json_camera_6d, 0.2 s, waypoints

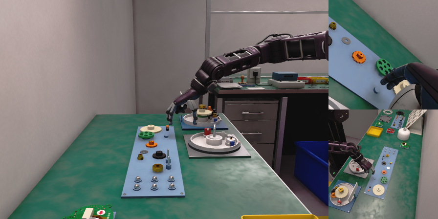R 64 41 923, 1 97 24, -100 -1 9, 70, tips 13 -1 104, 20 81 105, 5 82 105, -8 34 56, -18 33 50. Base. Camera 332, -1 -97 -24
{"arm": {"position": [0.064, 0.041, 0.923], "rotation": [-0.091, 0.241, -0.966, -0.996, -0.013, 0.090], "gripper": 0.070, "thumb": [0.013, -0.001, 0.104], "index": [0.020, 0.081, 0.105], "middle": [0.005, 0.082, 0.105], "ring": [-0.008, 0.034, 0.056], "little": [-0.018, 0.033, 0.050]}, "base": [0.000, 0.000, 0.000]}

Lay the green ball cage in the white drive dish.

{"arm": {"position": [0.005, 0.042, 0.927], "rotation": [-0.180, 0.242, -0.954, -0.984, -0.039, 0.176], "gripper": 0.068, "thumb": [0.013, 0.000, 0.104], "index": [0.020, 0.079, 0.105], "middle": [0.005, 0.079, 0.105], "ring": [-0.008, 0.034, 0.055], "little": [-0.018, 0.033, 0.050]}, "base": [0.000, 0.000, 0.000]}
